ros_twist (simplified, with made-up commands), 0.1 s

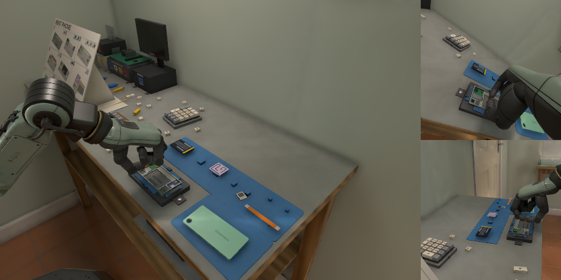R 359 -245 43, 9 -4 -99, 91 -39 10, 0, tips 23 43 129, 25 68 131, 8 54 76, -13 52 68. Camera 40 -660 461, 67 48 -56, 58 -82 -2

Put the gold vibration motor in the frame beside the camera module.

twist: {linear: {x: -0.008, y: 0.043, z: -0.055}, angular: {x: 0.11, y: 0.08, z: 0.27}}
gripper: {position: 0.000}
thumb: {thumb_x: 0.000, thumb_y: 0.000, thumb_z: 0.000}
index: {index_x: 0.000, index_y: 0.000, index_z: 0.000}
middle: {middle_x: 0.000, middle_y: 0.000, middle_z: 0.000}
ring: {ring_x: 0.000, ring_y: 0.000, ring_z: 0.000}
